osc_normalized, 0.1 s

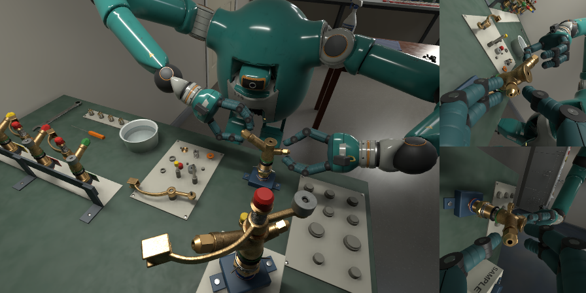R 442 63 171, 3 91 -42, -29 41 87, 30, tips 0 -25 145, 12 23 146, -12 23 147. L 447 188 150, -3 -94 -35, -52 -28 80, 25, tips 0 21 146, 12 -21 147, -12 -20 147. Base. Camera 881 174 537, -67 -27 -69, -39 92 2

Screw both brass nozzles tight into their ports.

[0.003, -0.001, 0.000, -0.004, -0.302, 0.137, 0.52, 0.000, 0.000, 0.000, 0.000, 0.000, 0.000, 0.000, 0.000, 0.000, 0.003, -0.002, -0.001, 0.009, 0.304, 0.112, 0.60, 0.000, 0.000, 0.000, 0.000, 0.000, 0.000, 0.000, 0.000, 0.000, 0.000, 0.000, 0.000]
